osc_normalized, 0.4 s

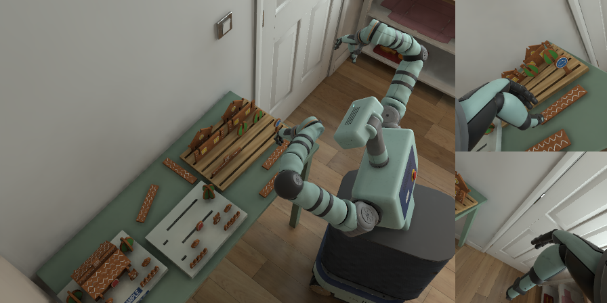R 379 -412 294, 0 0 -100, 87 -50 0, 81, tips 13 -10 103, 18 89 104, 3 90 105. L 481 -15 136, 0 0 -100, -99 13 0, 20, tips 12 -23 104, 18 -55 105, 3 -56 105. Base. Camera 223 1004 1647, 25 -50 -83, -92 -40 -4

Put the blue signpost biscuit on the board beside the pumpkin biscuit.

[-0.010, 0.012, 0.008, 0.000, 0.000, 0.000, -1.00, 0.000, 0.000, 0.000, 0.000, 0.000, 0.000, 0.000, 0.000, 0.000, -0.009, 0.007, 0.004, -0.003, -0.003, 0.014, 0.50, 0.000, 0.000, 0.000, 0.000, 0.000, 0.000, 0.000, 0.000, 0.000, 0.176, -0.041, -0.105]
